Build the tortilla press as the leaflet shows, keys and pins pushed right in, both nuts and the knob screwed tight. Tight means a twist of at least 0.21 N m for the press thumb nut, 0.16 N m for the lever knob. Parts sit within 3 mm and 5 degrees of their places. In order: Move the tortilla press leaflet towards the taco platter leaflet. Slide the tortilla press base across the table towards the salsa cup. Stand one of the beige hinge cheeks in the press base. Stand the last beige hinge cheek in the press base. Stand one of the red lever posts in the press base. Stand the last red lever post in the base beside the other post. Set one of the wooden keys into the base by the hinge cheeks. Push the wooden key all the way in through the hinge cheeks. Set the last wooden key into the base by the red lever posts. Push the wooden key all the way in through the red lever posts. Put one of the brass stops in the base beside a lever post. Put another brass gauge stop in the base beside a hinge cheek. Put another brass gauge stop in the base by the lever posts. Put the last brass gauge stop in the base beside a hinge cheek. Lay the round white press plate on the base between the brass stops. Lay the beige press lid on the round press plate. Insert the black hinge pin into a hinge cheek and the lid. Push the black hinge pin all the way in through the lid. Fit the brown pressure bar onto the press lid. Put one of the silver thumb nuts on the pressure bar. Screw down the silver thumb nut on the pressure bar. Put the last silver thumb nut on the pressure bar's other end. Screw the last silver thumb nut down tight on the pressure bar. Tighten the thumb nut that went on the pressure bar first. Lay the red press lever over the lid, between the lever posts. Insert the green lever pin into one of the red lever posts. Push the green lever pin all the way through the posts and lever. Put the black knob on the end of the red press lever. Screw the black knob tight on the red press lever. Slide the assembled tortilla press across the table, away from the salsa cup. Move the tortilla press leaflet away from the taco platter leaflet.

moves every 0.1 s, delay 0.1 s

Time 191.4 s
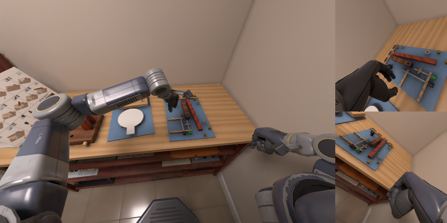C546 R594612307500600499489501599000t521544580i517548624m506544575r490540566l478538559e601620234 L515601353499600500458499409021t515471624i524435626m506435625r490460566l478461559e432562308

L562499494501512499500e550500509
L561499494500512499500e552500505
L561501495500512499500e554501501
L560507495501512499500e553502496
L552522495501513499500
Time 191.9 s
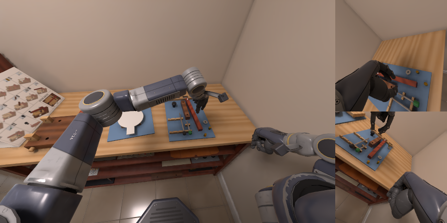C546 R594612307500600499489501599000t521544580i517548624m506544575r490540566l478538559e601620234 L549602352499600499439499421021t515471624i524435626m506435625r490460566l478461559e461562310

L541537496501515499500
L524549498501514499500
L509552500501511499500
L501543500500508499500e502522496
L499529499500505499500
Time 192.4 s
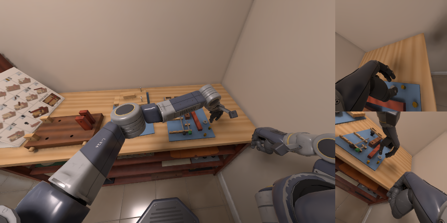C546 R594611307500600499489501599000t521544580i517548624m506544575r490540566l478538559e601620234 L565625351500600500422499438021t515471624i524435626m506435625r490460566l478461559e471575306

L499514499501503499500
hold
L498500499500500500500
hold
L498501499
L498507499
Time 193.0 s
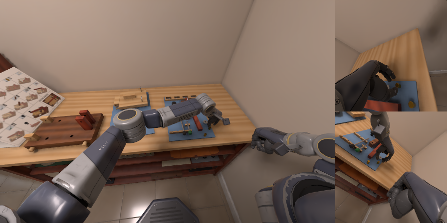C546 R594611307500600499489501599000t521544580i517548624m506544575r490540566l478538559e601620234 L565630351500600500419500441021t515471624i524435626m506435625r490460566l478461559e471577306

L498514498
L498516498
L499514498
L499508499
hold
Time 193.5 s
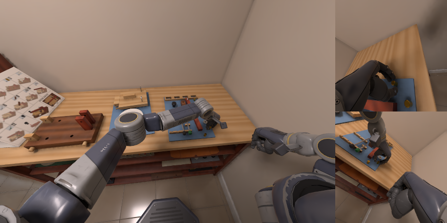C546 R594611307500600499489501599000t521544580i517548624m506544575r490540566l478538559e601620234 L565637351500600500419500441021t515471624i524435626m506435625r490460566l478461559e471580305

L499499499
Lt500496500i500505500m500504500
Lt500495500i500506500m500505500
Lt500495500i500507500m500505500
Lt500496500i500507500m500505500
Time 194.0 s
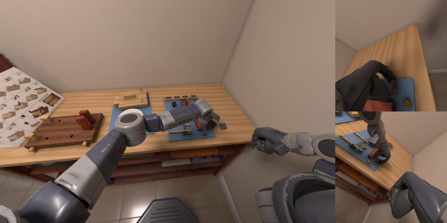C546 R594611307500600499489501599000t521544580i517548624m506544575r490540566l478538559e601620234 L565638351500600500419500441011t515467624i524440626m506440625r490460566l478461559e471581305

Lt500496500i500507499m500505500
Lt500501500i500502499m500505500
Lt500498499i499503499m500501499
Lt501493498i499504499m500502499r500500499
Lt501489497i499506499m500502498r500500497l500500497
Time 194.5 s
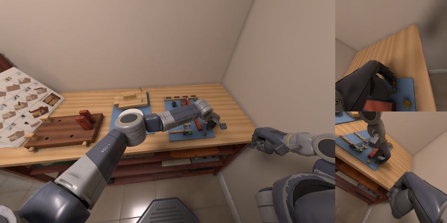C546 R594611307500600499489501599000t521544580i517548624m506544575r490540566l478538559e601620234 L565638351500600500419500441007t515466624i524444626m507443625r490460566l478461559e471581305

Ll501500497
Lm499504498r500500497
Lr500500497l501499498
Lr500500497l500500498
hold
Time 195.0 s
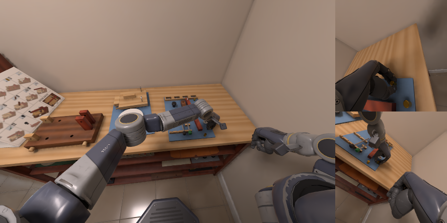C546 R594611307500600499489501599000t521544580i517548624m506544575r490540566l478538559e601620234 L565638351500600500419500441005t515465624i524445626m506443625r490460562l479460556e471581305

Lr500500497l500500498
hold
hold
Li498505498r500499499l500499498
L498499499
hold
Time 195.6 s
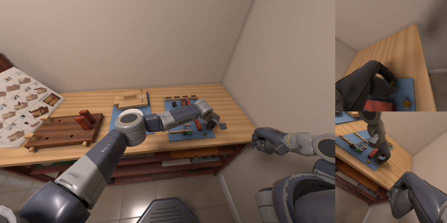C546 R594611307500600499489501599000t521544580i517548624m506544575r490540566l478538559e601620234 L565638351500600500419500441005t515465624i524445626m506444625r491459558l478459552e471581305

Lm500503499r499499499l500499499
L499499498
hold
L498493499i499506498r500498499
L497482499
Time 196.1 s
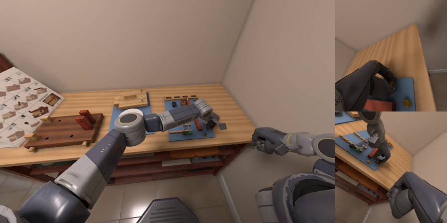C546 R594611307500600499489501599000t521544580i517548624m506544575r490540566l478538559e601620234 L564637351500600500419500441006t515465624i524445626m506443625r490458557l478458551e471581305

L490472499500498500500
L478466500500494500500e479482510
L466461501500491500500t501491497m500504498
L458457501499490500500t502490497i498506497
L454456501499489500500t502489497i498507497m500505498
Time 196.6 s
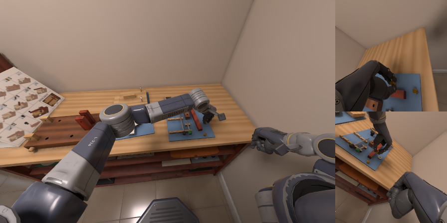C546 R594611307500600499489501599000t521544580i517548624m506544575r490540566l478538559e601620234 L551618351500600500427500432005t515465624i524445626m506444625r490457556l478458551e456572309

L452457501500488501500e463477504
L449461501500488501500e459479500
L445467501499488500500e457484497
L442476501499488500500e454490493
L438486501499489501500e455495490
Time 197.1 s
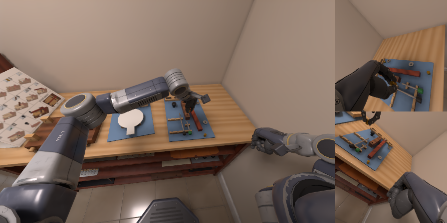C546 R594612307500600499489501599000t521544580i517548624m506544575r490540566l478538559e601620234 L523600351500600500444500417005t515465624i524445626m506444625r490457556l478458551e433563308

L437491502500489501500e452498485
L436496502500489500500e454501482
L436498502499489500500e454503478
L436499501499489500500e457504475
L436500501499488501500e460504473
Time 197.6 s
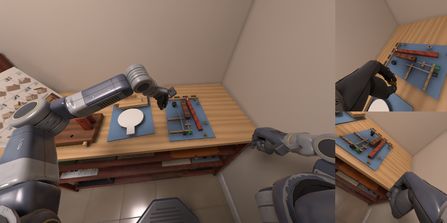C546 R594612307500600499489501599000t521544580i517548624m506544575r490540566l478538559e601620234 L489597352501600500463500407005t515465624i524445626m506444625r490457556l478458551e408564297

L436500502500488501500e463504471
L437499502500489500500e466506469
L437499501500489500500e470505468
L437499501500489500500e474504468
L437500502500489501500e477504469
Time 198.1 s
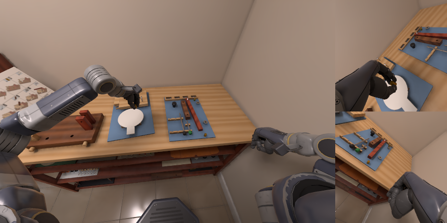C546 R594612307500600499489501599000t521544580i517548624m506544575r490540566l478538559e601620234 L454598353500600500484500401005t515465624i524445626m506444625r490457556l478458551e390567279

L437500502500489501500e480505469
L437499502500489500500e483504470
L437499502500489500500e487502474
L437499501500489500500e489501476
L437499501500489500500e491501478
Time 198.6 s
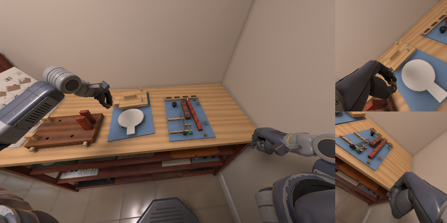C546 R594612307500600499489501599000t521544580i517548624m506544575r490540566l478538559e602620234 L422598354500600500503500400005t515465624i524445626m506444625r490457556l478458551e382569265

L437499502500489501500e493502481
L438499502500489501500e495502485
L438500502500488501500e496499488
L438503502500488500500e498501493
L439507501500488500500e499502496
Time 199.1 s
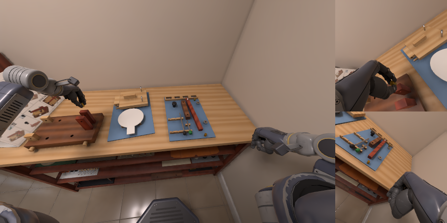C546 R594611307500600499489501599000t521544580i517548624m506544575r490540566l478538559e602620234 L384598354500600500527500404005t515465624i524445626m506444625r490457556l478458551e379569255

L440514501501488501500e500505498
L442522501501488501500e501508501
L447530502500489501500e503511504
L451536502500489501500e504512507
L454538502501489501500e505513509
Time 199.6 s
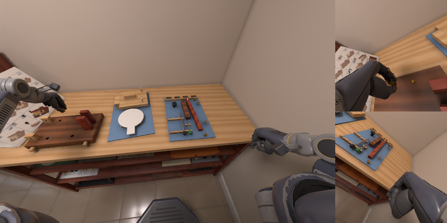C546 R594612307500600499489501599000t521544580i517548624m506544575r490540566l478538559e602620234 L353612355500600499547499412005t515465624i524445626m506444625r490457556l478458551e380574256

L456538501501489501500t501488496e506512514
L464532501501491501500
L474523500500494501500
L486513500500496501500
L496504501
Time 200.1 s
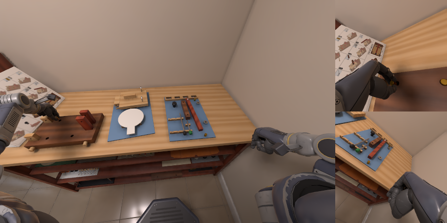C546 R594611307500600499489501599000t521544580i517548624m506544575r490540566l478538559e602620234 L336627355500600499559499419005t515464624i524445626m506444625r490457556l478458551e383578261

L500500500t501491497i499506498m500504498
Lt501492498i499505499
hold
hold
hold
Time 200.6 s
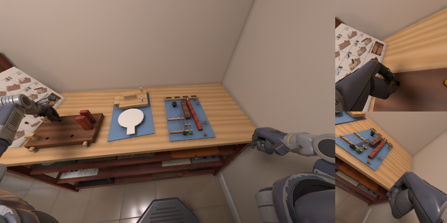C546 R594611307500600499489501599000t521544580i517548624m506544575r490540566l478538559e602620234 L335627355499600500560500420005t515465624i524445626m506443625r490457556l478458551e383578263

L503498500
hold
hold
hold
L501504501501500499500
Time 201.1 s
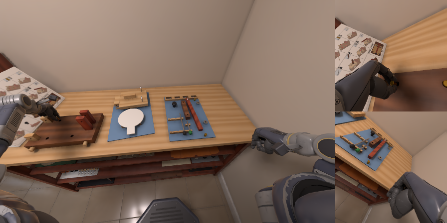C546 R594611307500600499489501599000t521544580i517548624m506544575r490540566l478538559e602620234 L336627355499600500560500420005t515465624i524445626m506443625r490457556l478458551e383578262

L502508502
L502509501
L500507500
L500504499
hold
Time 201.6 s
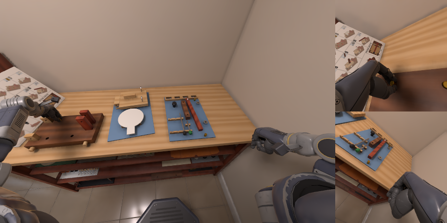C546 R594611307500600499489501599000t521544580i517548624m506544575r490540566l478538559e602620234 L336631356500600501560501420005t514465624i524445626m506444625r490457556l478458551e384580264

Lt502490496i498506497
Lt502489496i498507497
L500500499500500500500t502488496m500505498
L500499499
hold
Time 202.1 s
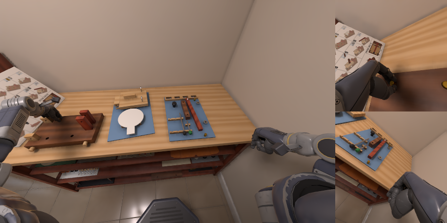C546 R594611307500600499489501599000t521544580i517548624m506544575r490540566l478538559e602620234 L336631357500600501560501420005t515465624i524445626m506444625r490457556l478458551e384580264

hold
Lt501490497i499506498m500504498
Lt501496499i500502499m500502499
Lt500501500i500499500m500499500
Lt500502500i499498500m500498500
Lt500503500i500497500m500497500
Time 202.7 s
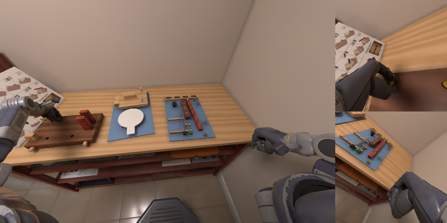C546 R594611307500600499489501599000t521544580i517548624m506544575r490540566l478538559e602620234 L336631356500600501560501420008t515466624i524444626m506443625r490457556l478458551e384580264

Lt500503500i500496500m500496500
Li500497500
Lt500500499
Lt500499500
hold
hold
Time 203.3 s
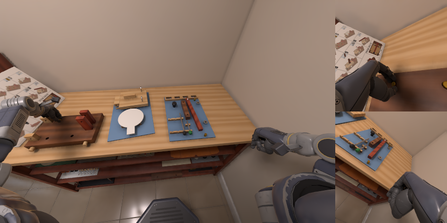C546 R594611307500600499489501599000t521544580i517548624m506544575r490540566l478538559e602620234 L336631356500600501560501420014t515468624i524440626m506438625r490457556l478458551e384580264

hold
hold
L500500498
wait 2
L502490498500501499500t500501500i500498500m500498500
L507480497500502499500t500503500i500495500m500497500r500500504l500501501
L523474496500506500500r500502506l501502505
L540472495500511500500r500501504l500502504
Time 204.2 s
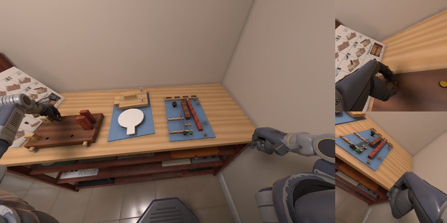C546 R594611307500600499489501599000t521544580i517548624m506544575r490540566l478538559e602620234 L340624355500600501556500417019t514470624i524436626m506436625r490458560l478459553e382579260

L550470494500514500500r500502505l500500504e492494481
L555470494500516500500r500502504l500501504e493492484
L557470494500516499500l501501504e496495489
L558470494500516499500r500500502e497493494
L557470493500516499500e498492498
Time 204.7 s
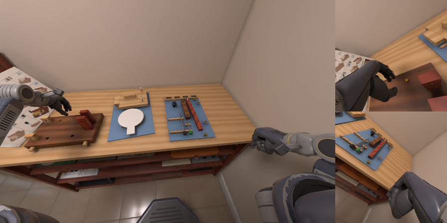C546 R594611307500600499489501599000t521544580i517548624m506544575r490540566l478538559e602620234 L366610354500600501533501406021t514471624i524435626m506435625r490460565l479461559e379577252

L558470493499516499500e499490503
L558470493499517499500e499487505
L558471494500517499500
L560474494500516499500
L561478493500516500500e504491516
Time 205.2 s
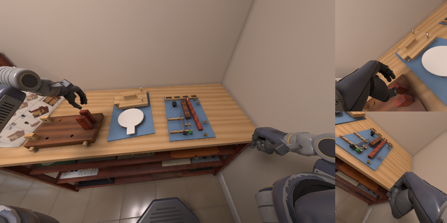C546 R594611307500600499489501599000t521544580i517548624m506544575r490540566l478538559e602620234 L397594351500600501503501400021t514471624i524435626m506435625r490460566l479461559e379571253

L562483493500517500500e505490518
L562488493500517499500e507492521
L563494493500516499500e508496522
L563497493500516499500e510497524
L563498492500516500500e514497529
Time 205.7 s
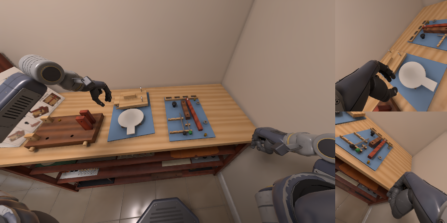C546 R594611307500600499489501599000t521544580i517548624m506544575r490540566l478538559e602620234 L435588348500600501470501405021t514471624i524435626m506435625r490460566l479461559e382567265

L563499492500516500500e516497530
L563499492500516499500e519495531
L563499493500516499500
L562502492500516500500
L561506492500516500500e529500533
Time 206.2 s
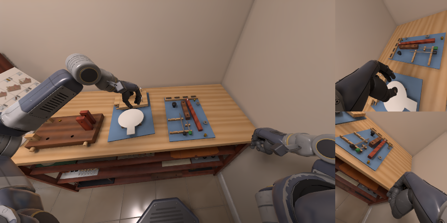C546 R594612307500600499488501599000t521544580i517548624m506544575r490540566l478538559e601620234 L466588345500600500445501417021t514471624i524435626m506435625r490460566l479461559e390565279

L561511493500516499500e530502530
L560516493500516499500e532506528
L557522493501516499500e534511525
L555527493501516500500e534515522
L554530493500515500500e536514520
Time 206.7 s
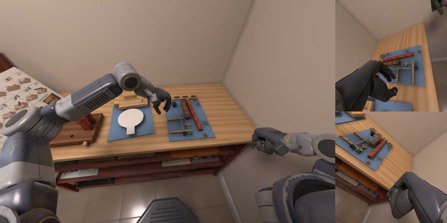C546 R594612307500600499489501599000t521544580i517548624m506544575r490540566l478538559e601620234 L502598342500600500420500440021t514471624i524435626m506435625r490460566l479461559e411568299

L554531493500515499500e539514518
L554531494501516499500
L553531494501516499500
L553531494501515499500
L553531493501515499500e547514506
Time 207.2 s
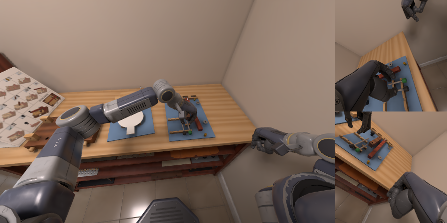C546 R594611307500600499489501599000t521544580i517548624m506544575r490540566l478538559e602620234 L532616340501600500406500466021t514471624i524435626m506435625r490460566l479461559e435577307

L551530494501515499500e548511503
L547527495500514499500e548509500
L536521496500511500500e540508497
L523514497501507499500
L510506498501503499500
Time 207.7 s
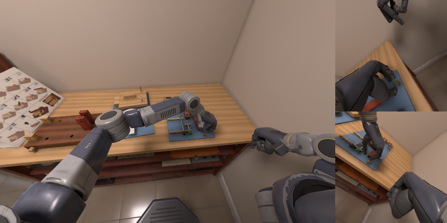C546 R594612307500600499489501599000t521544580i517548624m506544575r490540566l478538559e601620234 L555629338500600500401500488021t514471624i524435626m506435625r490460566l479461559e457581307

L502501499
hold
hold
hold
hold
L498499499
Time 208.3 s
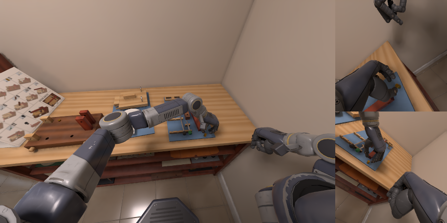C546 R594612307500600499489501599000t521544580i517548624m506544575r490540566l478538559e601620234 L556629338501600500401501489021t514471624i524435626m506435625r490460566l479461559e458582307

L497499499
hold
hold
hold
L500508501
L500517502
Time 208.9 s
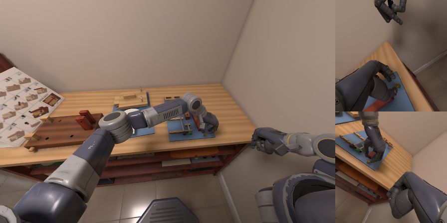C546 R594612307500600499489501599000t521544580i517548624m506544575r490540566l478538559e601620234 L556630338501600500401501489021t514471624i524435626m506435625r490460566l479461559e458582307

L499519501
L499516500
L499509500
hold
hold
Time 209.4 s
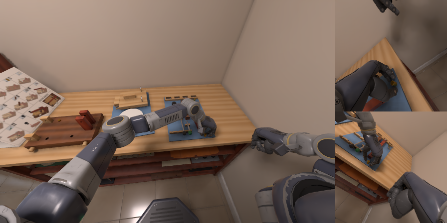C546 R594612307500600499489501599000t521544580i517548624m506544575r490540566l478538559e601620234 L556638339501600500401501489021t514471624i524435626m506435625r490460566l479461559e459586306

L499499498t501496500i500506500m500504500
Lm500505500
Lt500496500i500507499m500505500
Lt500496500i500507499m500505500
Li500506500m500505500
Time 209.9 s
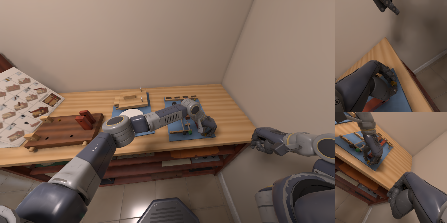C546 R594612307500600499489501599000t521544580i517548624m506544575r490540566l478538559e601620234 L556638339501600500401501489010t515467624i524442625m506441626r490460566l479461559e459586306

Lt500501500i499500500m500505500
Li499499500m500506500
Lt501495499i499504499m500502499
Lt501489497i499507498m500502498r500500497l500499498
Lt500492498i500505498m500500498
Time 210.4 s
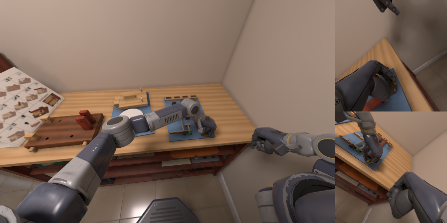C546 R594612307500600499489501599000t521544580i517548624m506544575r490540566l478538559e601620234 L556638339501600500401501489007t515467624i524444626m506445626r490460565l479461559e459586306

Lt500492498r500500497l501500497
Lt501492498i499505499m500502499r500500497l501500498
Lt502491498i499505499m500503499r500500497l501500498
Lt502492498r500500497l500500498
Lm499504498r500500497l500500498
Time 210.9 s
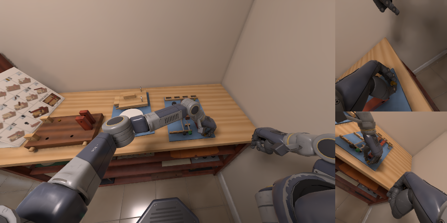C546 R594612307500600499489501599000t521544580i517548624m506544575r490540566l478538559e601620234 L556638339501600500401501489006t515465624i524444626m507444625r490460561l479460555e459586306

L499498499
L498489498i498506498r500499498l500499498
L495478494e493488505
L485475482500497500500m500502500
L474478469500494500500r499499499l500499499
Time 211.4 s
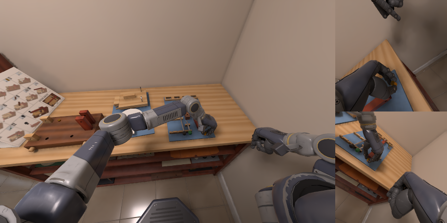C546 R594612307500600499489501599000t521544580i517548624m506544575r490540566l478538559e601620234 L553631335501600500401501487006t515465624i524444626m506445625r490459558l479459552e453582307

L466480460500492500500t501491497m500502499
L462480455500492501500t502490497i498507497m500503498r500499499l500499499
L457481457500491501500t502489497i498508497r500499499e455493495
L452483462499490500500e453493491
L446487470499490500500r500499499e451495486
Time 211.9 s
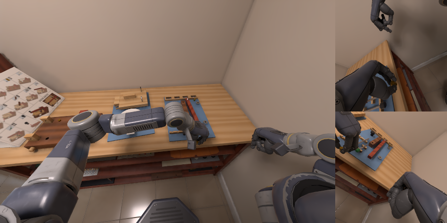C546 R594612307500600499489501599000t521544580i517548624m506544575r490540566l478538559e601620234 L535621315501600501404501473005t515465624i524444626m506445625r490458557l478458551e434580306

L441490478499491501500e447499479
L438494487499491501500e444502471
L436497493500491501500e443503462
L436499496500491501500e444503454
L436498498499492501500e448503446
